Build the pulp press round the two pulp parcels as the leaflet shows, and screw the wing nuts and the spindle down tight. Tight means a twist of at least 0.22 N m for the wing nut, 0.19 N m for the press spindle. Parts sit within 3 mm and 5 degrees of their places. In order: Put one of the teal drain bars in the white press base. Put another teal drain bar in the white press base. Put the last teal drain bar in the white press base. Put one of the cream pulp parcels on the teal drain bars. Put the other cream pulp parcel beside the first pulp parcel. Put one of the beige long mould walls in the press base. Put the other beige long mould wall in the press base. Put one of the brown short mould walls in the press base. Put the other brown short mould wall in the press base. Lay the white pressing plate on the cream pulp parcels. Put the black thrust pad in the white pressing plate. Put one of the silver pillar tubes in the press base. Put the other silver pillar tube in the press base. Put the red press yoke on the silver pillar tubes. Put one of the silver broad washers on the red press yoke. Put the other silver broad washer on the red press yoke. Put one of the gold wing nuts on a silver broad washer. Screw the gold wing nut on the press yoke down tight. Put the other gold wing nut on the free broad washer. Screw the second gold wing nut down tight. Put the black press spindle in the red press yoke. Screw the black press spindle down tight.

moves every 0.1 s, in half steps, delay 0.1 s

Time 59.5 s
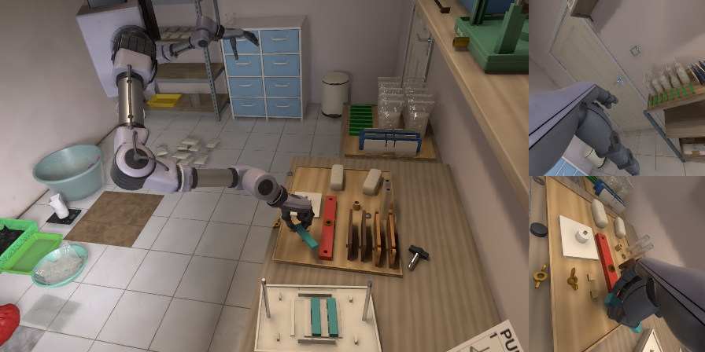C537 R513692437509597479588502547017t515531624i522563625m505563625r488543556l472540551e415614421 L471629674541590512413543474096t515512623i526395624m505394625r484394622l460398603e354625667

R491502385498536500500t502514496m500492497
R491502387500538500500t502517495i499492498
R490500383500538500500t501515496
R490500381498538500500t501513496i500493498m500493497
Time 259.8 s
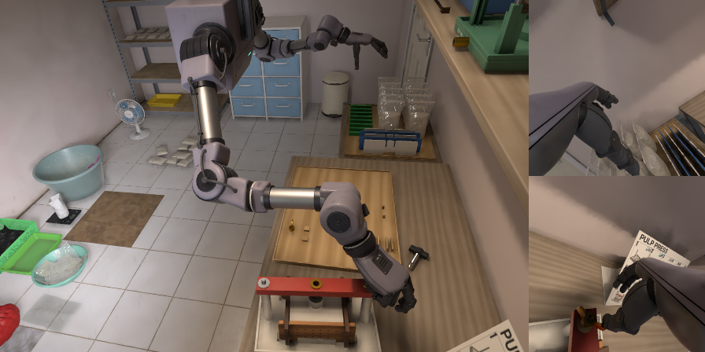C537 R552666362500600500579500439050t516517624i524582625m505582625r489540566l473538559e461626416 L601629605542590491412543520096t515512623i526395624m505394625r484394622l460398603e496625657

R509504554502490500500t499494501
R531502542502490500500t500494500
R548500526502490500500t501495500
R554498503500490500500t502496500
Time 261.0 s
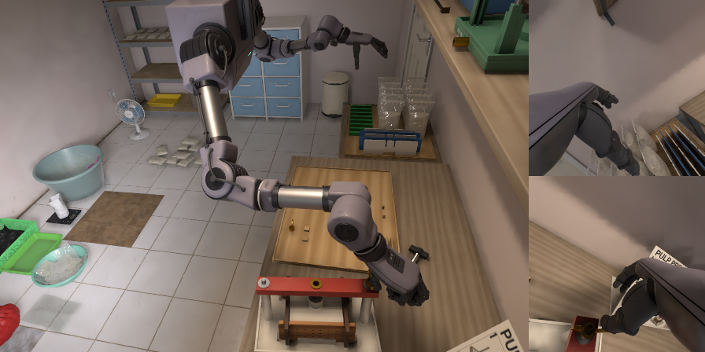C537 R558666363500600500592500461053t518515624i524582625m505582625r489540566l473538559e467625416 L602629605542590491412543520096t515512623i526395624m505394625r484394622l460398603e495625657

R472502546500486500500t497496501
R497502556502484500500t499495501
R517502554502484500500t500495500
R536502539502486500500t501495500
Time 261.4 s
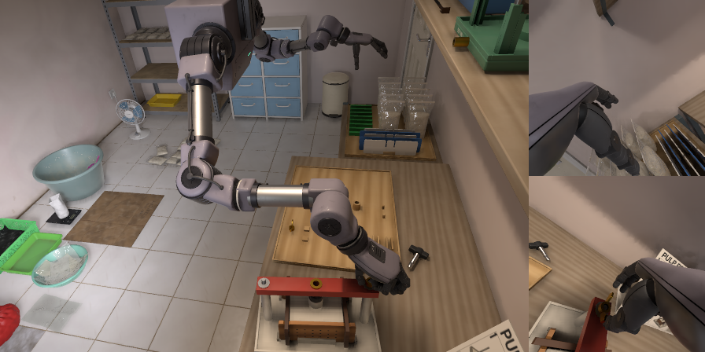C537 R552667371500600499596500471053t513514625i524582625m505582625r489540566l473538559e455622413 L601629605542591491412542520096t515512623i526395624m505394625r484394622l460398603e496625657

R549500521502486500500t502497500
R551500497500486500500t503500500
R545500475500486500500
R525500462500486500500t503505500
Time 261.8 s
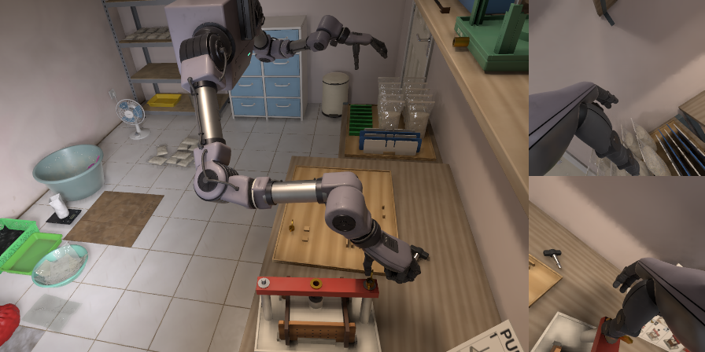C537 R561667375500600500598500481061t513506625i524582625m505582625r489540566l473538559e466627418 L601629605542590491412543520096t515512623i526395624m505394625r484394622l460398603e495625657

R504498454500486498500t501507500
R479498458498488500500t499507500
R459498469498488500500
R449502491500486500500t497501499
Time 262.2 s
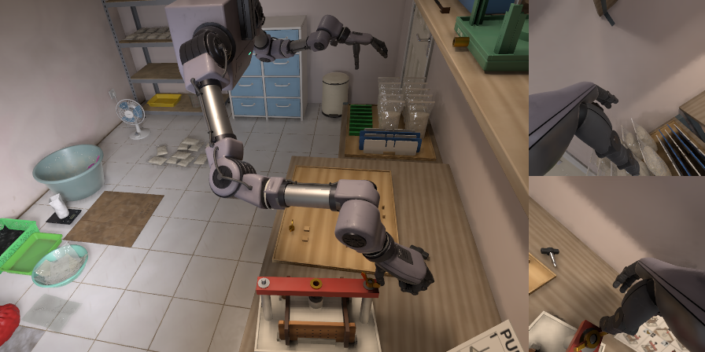C537 R563667368500600500600500491055t518513625i524582625m505582625r489540566l473538559e473624416 L601629605542590491412543520096t515512623i526395624m505394625r484394622l460398603e495625657

R447504513500486500500t497498499
R461504536500488500500
R477502551500488500500t498494500
R501502555502488500500
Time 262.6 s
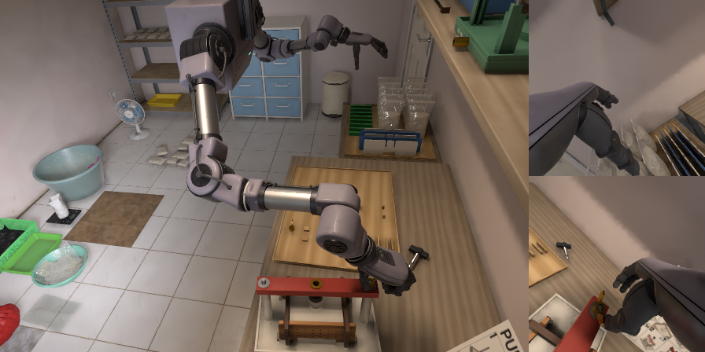C537 R553667369501600499600499500052t514516624i524582625m505582625r489540566l473538559e461620412 L601629605542590491412543520096t515512623i526395624m505394625r484394622l460398603e496625657

R524502549502488500500t501495501
R541502531502490500500t502497501
R551500513500490500500t503499501
R547500488500492500500t503503500
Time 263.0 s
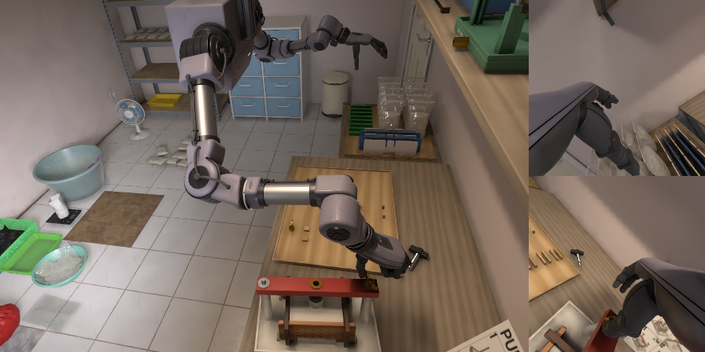C537 R556667378500600500600500509060t512507624i524582625m505582625r489540566l473538559e462623414 L601629605542590491412543520096t515512623i526395624m505394625r484394622l460398603e495625657

R538500468500492500500t503505500
R516500454500492500500t501507500
R494498452500492500500t499507500
R471498458498494500500t498505500
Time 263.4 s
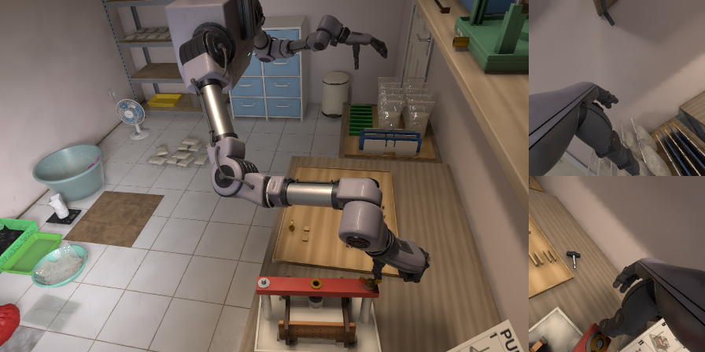C537 R564668374500600501599500515058t518509624i524582625m505582625r489540566l473538559e476623417 L601629606542590491412543520096t515512623i526395624m505394625r484394622l460398603e495625657

R454500474498494500500t497502500
R446504497t497499500
R450504518500498502500t497496500
R467502539t498495500
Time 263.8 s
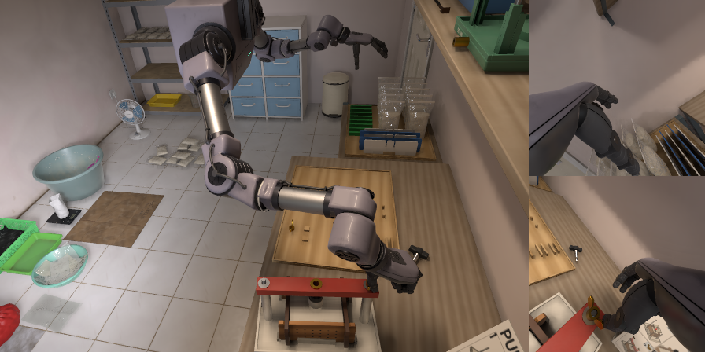C537 R557667368501600500598499519051t515517624i524582625m505582625r489540566l473538559e470620413 L601629605542590491412543520096t515512623i526395624m505394625r484394622l460398603e495625657

R487502551502498500500t500494500
R504502547t501495500
R512502535t503497500
R503502507
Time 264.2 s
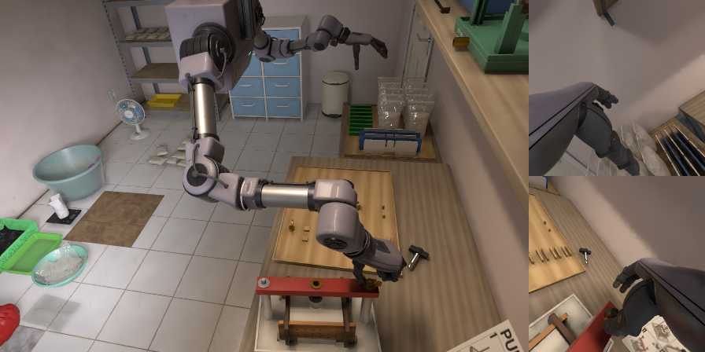C537 R552668377500600500598500520057t512510624i524582625m505582625r489540566l473538559e460620412 L601629605542591491412543520096t515512623i526395624m505394625r484394622l460398603e496625657

R485504479t504501500
R473508467t503502500
R475508469t501502500i500498500m500499500
R487506484t499505500i500495500m500495500
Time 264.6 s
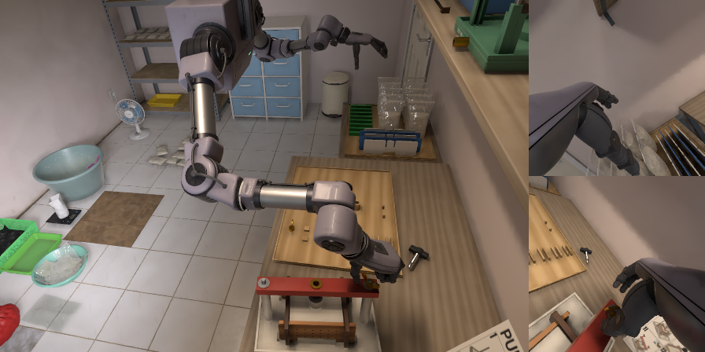C537 R550669375500600500598500520058t516509624i524582625m505582625r489540566l473538559e459619411 L601629605542590491412543520096t515512623i526395624m505394625r484394622l460398603e495625657

Rt499506500
Ri500495500m500495500
R500500498t500505500i500495500m500495500
Rt500504500
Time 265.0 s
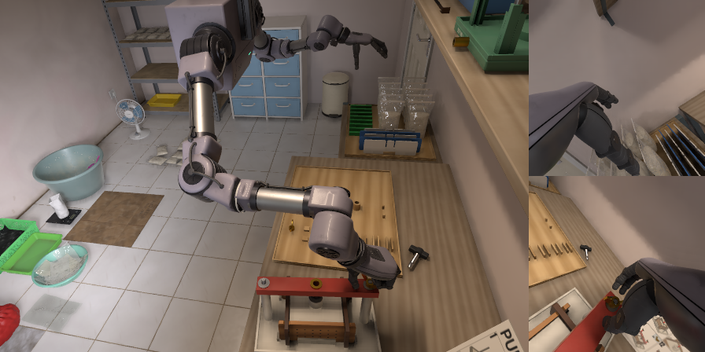C537 R549669373500600500598500520048t515515624i523578625m505578625r489540566l473538559e458618410 L601629605542590491412543520096t515512623i526395624m505394625r484394622l460398603e495625657

Rt500504500i500495500m500495500
Rt500504500i500496500m500496500
Rt500504500i500496500m500496500
Rt500504500i500496500m500496500
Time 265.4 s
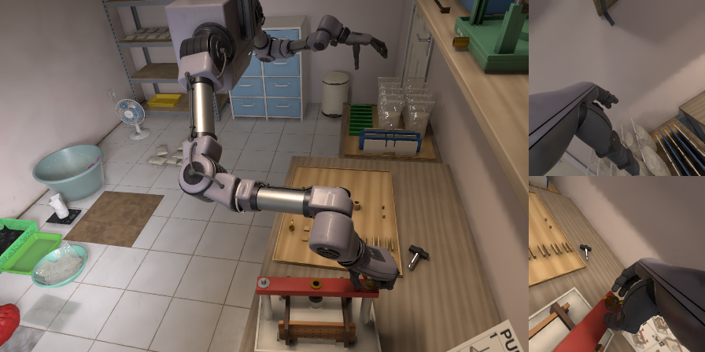C537 R549669372500600500598500520037t515519624i523572625m505572625r489540566l473538559e459618410 L601629605542590491412543520096t515512623i526395624m505394625r484394622l460398603e495625657

Rt500504500i500496500m500496500
Rt500504500i500496500m500496500
Rt500504500i500496500m500496500
Rt500504500i500496500m500496500
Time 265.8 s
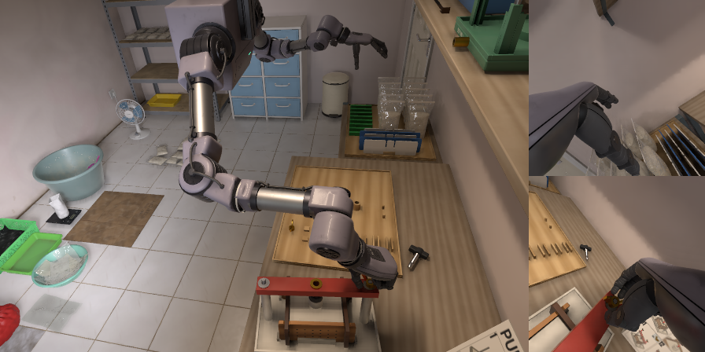C537 R549669372500600500598500520028t515524624i522567625m505567625r489540566l473538559e459618410 L601629605542590491412543520096t515512623i526395624m505394625r484394622l460398603e495625657

Rt500504500i500496500m500496500
Rt500504500i500496500m500496500
Rt500504500i500496500m500496500
Rt500504500i500495500m500495500
